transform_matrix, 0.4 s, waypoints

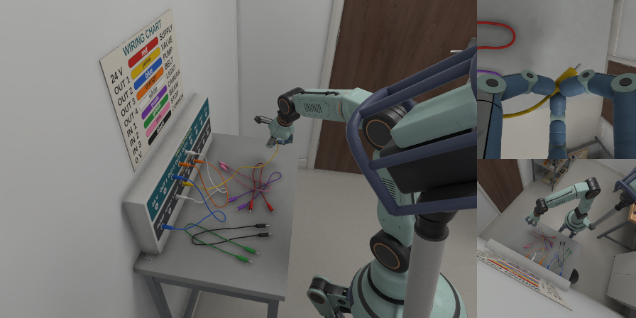R 451 -259 101, 29 -27 -92, -28 -94 19, 7, tips 0 -11 132, 11 6 129, -9 7 133. Base. Camera 131 664 829, 35 -68 -64, -89 -45 -2
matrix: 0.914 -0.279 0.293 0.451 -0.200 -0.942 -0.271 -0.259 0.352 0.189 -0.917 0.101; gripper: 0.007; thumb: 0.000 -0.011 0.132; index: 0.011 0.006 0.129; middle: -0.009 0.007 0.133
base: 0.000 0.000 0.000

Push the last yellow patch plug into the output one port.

matrix: 0.917 -0.279 0.286 0.438 -0.203 -0.941 -0.270 -0.236 0.344 0.189 -0.920 0.140; gripper: 0.000; thumb: 0.000 -0.004 0.128; index: 0.008 0.005 0.128; middle: 0.000 0.000 0.126
